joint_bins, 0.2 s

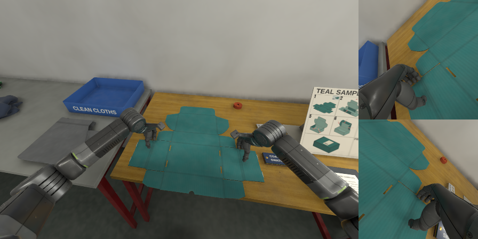R joints 48 37 -48 92 39 -77 36, 547 -218 20, -15 -1 -99, 99 5 -15, 62, tips 15 8 125, 21 85 125, 4 85 125, -13 85 121, -28 88 109. L joints 49 35 -47 89 39 -77 34, 557 215 19, -15 1 -99, -99 5 15, 44, tips 15 -17 124, 21 -75 125, 4 -77 125, -12 -77 122, -27 -79 109. Torso joints 269. Base. Head 7 38. Camera 108 11 586, 74 10 -66, 13 -99 -1

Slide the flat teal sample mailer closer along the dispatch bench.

123 132 129 139 127 125 133 164 128 128 128 128 128 128 128 128 128 128 128 128 128 128 128 123 133 129 139 127 126 133 118 128 128 128 128 128 128 128 128 128 128 128 128 128 128 128 128 128 128 128 128 128
